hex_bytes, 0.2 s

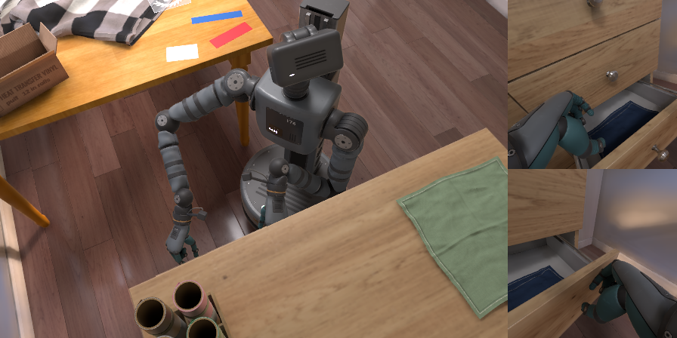R -245 1334 411, 33 88 -36, -61 -9 -79, 15, tips 15 24 125, 15 65 124, 6 44 74, -10 40 66, -21 39 60. L 1 1217 458, -30 91 -29, -21 23 95, 30, tips 15 -16 124, 15 -78 125, 6 -44 75, -10 -40 66, -21 -39 60. Camera 1779, -2 87 50, 100 2 0

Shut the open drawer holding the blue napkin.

9488C18D5761937798CA38008008007FE81E80A80080080080080080080080080080A80C8007FE801804B01800800800800800800800800800800800800800800800
